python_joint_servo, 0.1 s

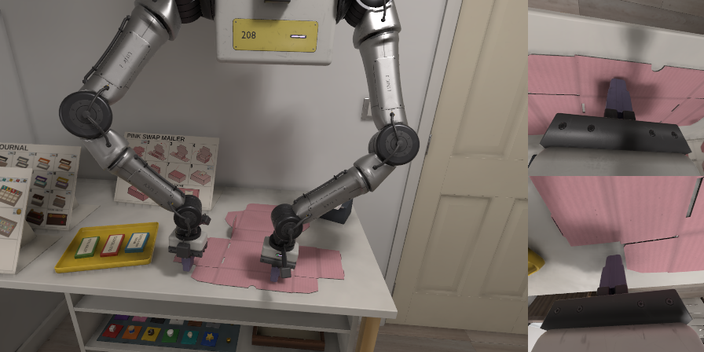R joints 36 35 -121 88 24 -47 -72, 189 -234 827, -2 -7 -100, 17 98 -7, 0. L joints 25 14 -99 73 30 -51 -107, 231 13 825, -2 -13 -99, -16 -98 14, 0. Torso joints 750. Base. Camera 911 -59 1401, -92 5 -38, 4 100 3
right.servo_j([0.623, 0.604, -2.117, 1.531, 0.421, -0.827, -1.254])
right.gripper.move(0.000)
left.servo_j([0.443, 0.248, -1.726, 1.280, 0.522, -0.889, -1.861])
left.gripper.move(0.000)
torso.move(0.750)
base.move(0.000, 0.000, 0.000)

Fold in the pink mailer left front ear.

right.servo_j([0.605, 0.580, -2.115, 1.470, 0.426, -0.794, -1.262])
left.servo_j([0.435, 0.229, -1.728, 1.229, 0.527, -0.859, -1.875])
